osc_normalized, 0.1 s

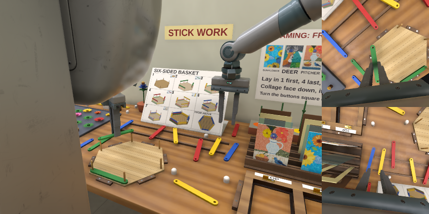R 564 -280 121, 0 0 -100, 19 98 0, 36. L 461 143 71, 0 1 -100, -67 -74 0, 17. Base. Camera -237 -238 440, 91 25 -32, 26 -96 -1

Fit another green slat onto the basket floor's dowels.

[0.000, 0.000, 0.000, 0.000, 0.000, 0.000, 0.44, 0.000, 0.000, 0.000, 0.000, 0.000, 0.000, 1.00, 0.000, 0.000, 0.000]
